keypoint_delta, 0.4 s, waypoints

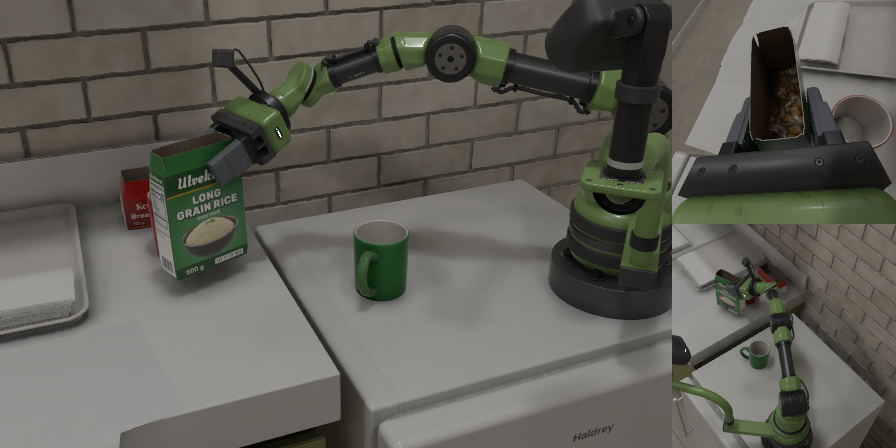R -171 350 887, -69 42 -59, -65 -1 76, 47. Camera 518, -1 44 90, 100 1 0

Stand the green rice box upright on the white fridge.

R555472526475497520493497522
